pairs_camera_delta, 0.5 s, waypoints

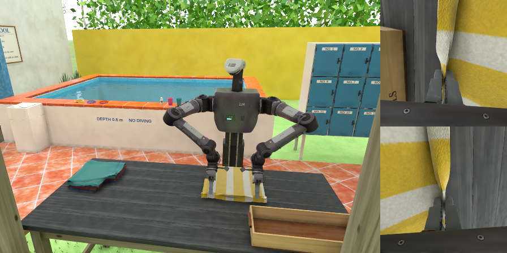R 120 383 1481, -9 95 -29, -13 -30 -95, 4. L 380 395 1442, -9 96 -28, 13 29 95, 4. Base. Camera 898, -1 -94 -34

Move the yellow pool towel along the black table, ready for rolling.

R: position x=+3 y=+6 z=+15 rotation rx=-8.0 ry=-0.2 rz=+1.1 grip=-1 | L: position x=+2 y=+5 z=+15 rotation rx=-8.4 ry=-0.3 rz=+1.3 grip=-1 | base forward=-1 left=+0 turn_left=+0.0
